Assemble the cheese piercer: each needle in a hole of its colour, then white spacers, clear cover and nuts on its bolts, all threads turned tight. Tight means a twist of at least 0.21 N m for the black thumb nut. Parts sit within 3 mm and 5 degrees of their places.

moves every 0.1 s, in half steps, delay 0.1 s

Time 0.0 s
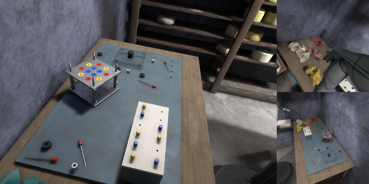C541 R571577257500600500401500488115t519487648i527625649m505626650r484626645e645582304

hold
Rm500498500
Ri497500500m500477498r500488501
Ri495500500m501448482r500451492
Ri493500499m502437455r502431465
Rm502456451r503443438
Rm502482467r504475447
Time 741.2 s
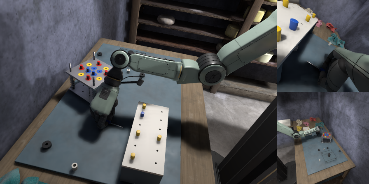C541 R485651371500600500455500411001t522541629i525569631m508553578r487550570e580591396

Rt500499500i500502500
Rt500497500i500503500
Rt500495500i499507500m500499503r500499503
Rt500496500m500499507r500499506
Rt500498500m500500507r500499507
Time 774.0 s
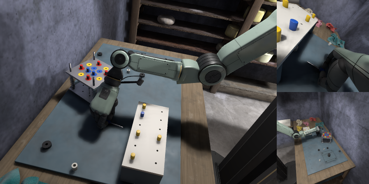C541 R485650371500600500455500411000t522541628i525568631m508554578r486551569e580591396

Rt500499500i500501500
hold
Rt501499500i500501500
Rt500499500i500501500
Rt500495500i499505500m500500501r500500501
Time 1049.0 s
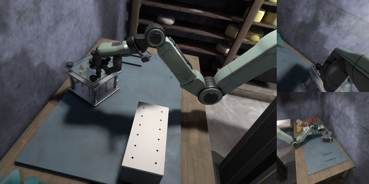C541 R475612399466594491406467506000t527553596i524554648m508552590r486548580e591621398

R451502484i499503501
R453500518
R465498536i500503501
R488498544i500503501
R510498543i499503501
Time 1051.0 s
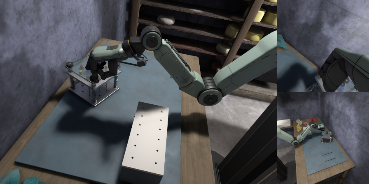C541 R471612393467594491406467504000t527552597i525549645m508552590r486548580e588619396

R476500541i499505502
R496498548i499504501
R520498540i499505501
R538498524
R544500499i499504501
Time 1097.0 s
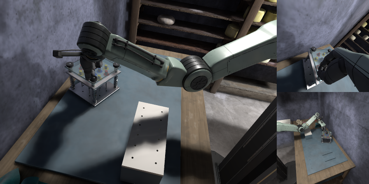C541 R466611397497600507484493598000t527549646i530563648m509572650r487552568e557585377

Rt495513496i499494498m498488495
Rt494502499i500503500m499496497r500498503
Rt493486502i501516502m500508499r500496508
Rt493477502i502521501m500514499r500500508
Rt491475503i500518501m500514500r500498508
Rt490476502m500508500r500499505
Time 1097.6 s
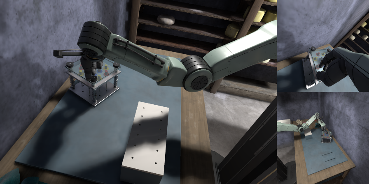C541 R467611397498600507485493599025t526537647i531581650m509582649r487550576e557585377

Rt495490500
Rt499500500i500501500
R500500500499500498500t501504500
hold
Rt501502500
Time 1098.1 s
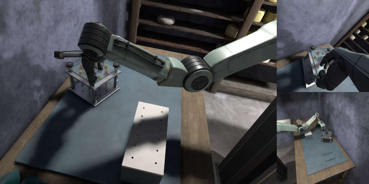C541 R468612397499600507485493599044t518524649i531586650m508587649r487548579e557586377

R500500500
R500494500
R500476500
R500460500500498500500
R503456500500490500500
R505458504500480500500
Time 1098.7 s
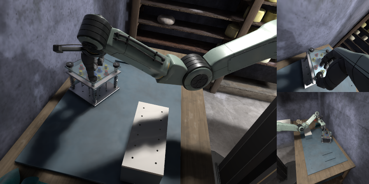C541 R468606397499600507483493598042t519525649i531586650m508587649r487548579e556584377

R507464510500468500500
R511470514500456500500
R516476518500452500500
R517480520500450500500
R520484523500448500500
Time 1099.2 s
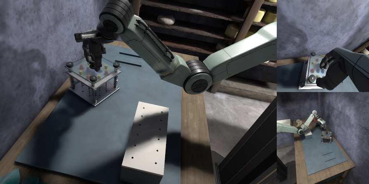C541 R471597400496600506448493585042t519525649i531586650m508587649r487548579e560591380

R521488524500446500500
R522492526500444500500
R523494528500442500500
R523496528499442498500
R523498528499442498500
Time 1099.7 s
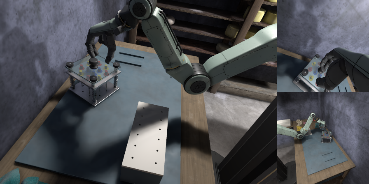C541 R476594407494600504412492546042t519525649i531586650m508587649r487548579e567601392

R523500528497444500500
R523502528497444500500
R522504529499442498500
R522506529499442498500
R522508529497442500500
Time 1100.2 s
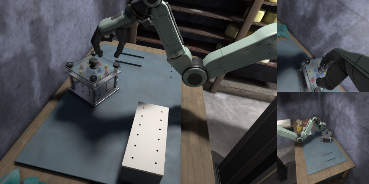C541 R483594414493600501401493492042t519525649i531586650m508587649r487548579e571604407

R523510528497442500500
R522512526499444498500
R518514524499444498500
R516518521499442498500
R514520519499446498500
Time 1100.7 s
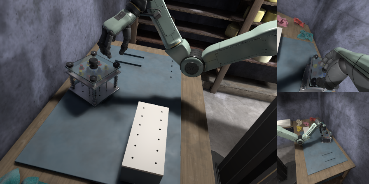C541 R488597421494600497420493441042t519525649i531586650m508587649r487548579e572601420

R510518513499456498500
R505514506499470498500
R501506502500486500500
R500502500500496500500
hold
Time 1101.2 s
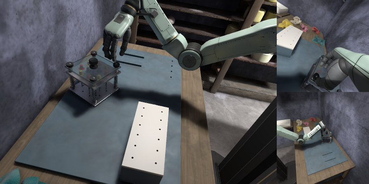C541 R490601423495600495441493419042t519525649i531586650m508587649r487548579e570596425

hold
R500514500
R500530500
R500538500
R500536500502502499500
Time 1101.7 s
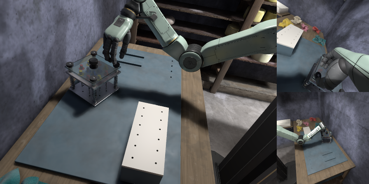C541 R490606423496600494441493419042t519525649i531586650m508587649r487548579e571597425

R500530500
R500522500500500500500
R500510500
hold
hold
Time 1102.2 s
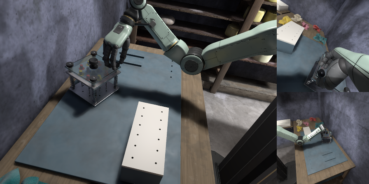C541 R490611423496600495441493420042t519525649i531586650m508587649r487548579e573600424

Rt500503500i500496500m500497500
Rt500505500i500495500m500496500
Ri500495500m500496501
Rt500504500i500495500m500496501
Rt500504500i500495500m500495500
Rt500504500i500495500m500494500
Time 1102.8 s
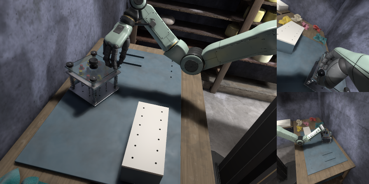C541 R490611423496600495441493420031t519531649i531579650m508582650r487548579e573600424

Rt500504500i500494500m500494500
Rt500499500i500494500m500495500
Ri500494500m500499500
Ri500494500
Rt500505499i500498499m500497499
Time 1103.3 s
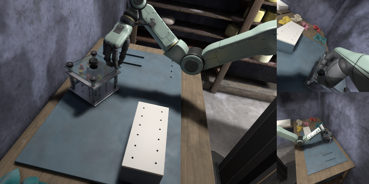C541 R490611423496600495441493420023t519531649i531571651m509576650r487548579e573600424

Rt501513497i499495497m499493497r500500497
Rt501515497i499494497m499492497r500500496
Rt501515497i498493498m499492497
Rt501516496i498493498r500500497
Rm500491497r500500497
Ri499492497r500500497
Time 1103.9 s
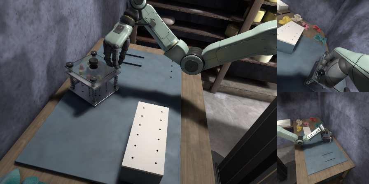C541 R490611423496600495441494420019t519534649i530570650m508575650r487548575e574600424

Rr500501497
Rt501515496r500501497
hold
R500500500500514500500r500501497
R499500498500538500500
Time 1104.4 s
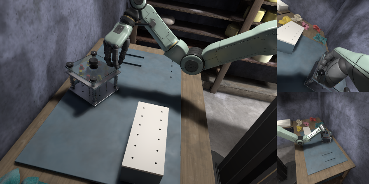C541 R490611423496600495441493420019t519534649i531570650m508575650r487549570e574600424

R499500498500556500500
R499500498500560500500t501517495m499491496r500502499
R498500497501560502500t502519494i498492497m499490495
R496500498501560502500t502521494i498491497m499489495
R496500498500560500500t502522493
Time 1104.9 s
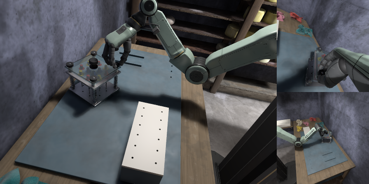C541 R490612423494600497410493457019t519534648i531570649m508575650r487552568e581610417

R496500498500560500500
R496500498501558502500
R494500499503558500500
R494500499502560499500
R494500499502560499500
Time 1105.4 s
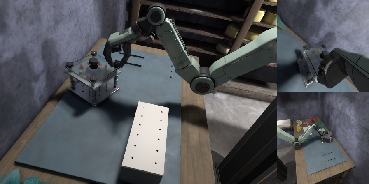C541 R489612423493600501401493513019t519534648i530569650m507574650r487552567e584615407

R494500499503560500500
R494500499503560500500
R496500501500560500500
R494500502500560500500
R494500502502560499500
